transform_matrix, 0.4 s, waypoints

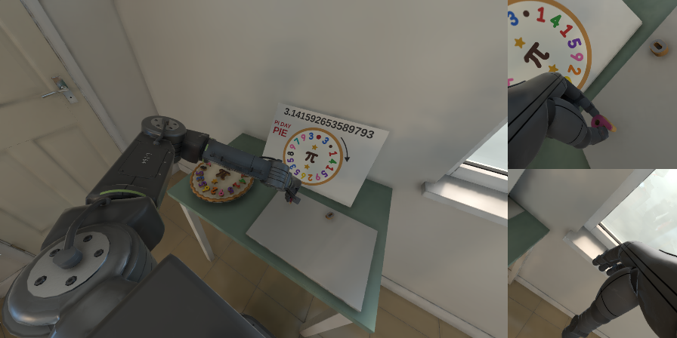R 522 -318 328, 0 0 -100, 100 0 0, 81, tips 13 -10 103, 18 89 104, 3 90 105, -11 90 102, -24 88 86. L 525 160 65, 0 0 -100, -98 19 0, 8, tips 13 -24 105, 13 -52 106, 5 -37 57, -8 -35 50, -18 -34 46. Base. Camera 122 46 587, 59 41 -69, 57 -82 0
right matrix: 0.000 1.000 -0.002 0.522 1.000 0.000 0.000 -0.318 0.000 -0.002 -1.000 0.328; gripper: 0.081; thumb: 0.013 -0.010 0.103; index: 0.018 0.089 0.104; middle: 0.003 0.090 0.105; ring: -0.011 0.090 0.102; little: -0.024 0.088 0.086
left matrix: -0.186 -0.983 0.005 0.525 -0.983 0.186 0.000 0.160 -0.001 -0.004 -1.000 0.065; gripper: 0.008; thumb: 0.013 -0.024 0.105; index: 0.013 -0.052 0.106; middle: 0.005 -0.037 0.057; ring: -0.008 -0.035 0.050; little: -0.018 -0.034 0.046
base: 0.000 0.000 0.000

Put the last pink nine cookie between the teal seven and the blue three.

right matrix: 0.001 1.000 -0.002 0.521 1.000 -0.001 -0.001 -0.318 -0.001 -0.002 -1.000 0.328
left matrix: -0.178 -0.984 -0.001 0.537 -0.984 0.178 0.008 0.286 -0.007 0.003 -1.000 0.086; gripper: 0.000; thumb: 0.013 -0.030 0.103; index: 0.013 -0.047 0.105; little: -0.017 -0.034 0.046
